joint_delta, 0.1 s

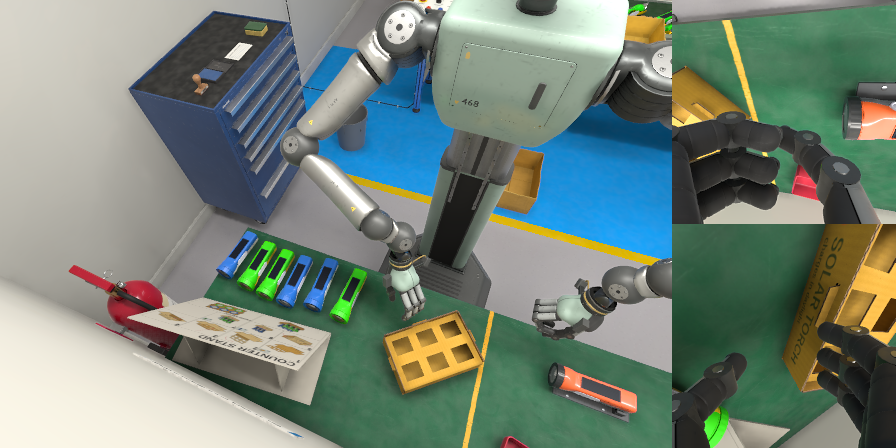R joints 46 37 -86 108 -44 -49 70, 450 -53 898, 35 23 -91, 39 84 36, 58, tips 0 -41 146, 23 35 147, 0 35 147, -23 36 147. L joints 72 78 -114 124 -34 -24 25, 381 303 945, 25 -21 -94, 12 98 -19, 0, tips 0 1 145, 23 -11 109, 0 -11 108, -23 -10 108. Torso joints 918. Base. Camera 808 4 1872, -45 -30 -84, -45 89 -8

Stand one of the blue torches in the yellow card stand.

R471504554498447486641490t500508498i500494499m500494499r500494499 L500500500500500500500501t500500500i500500500r500500500 B500500500
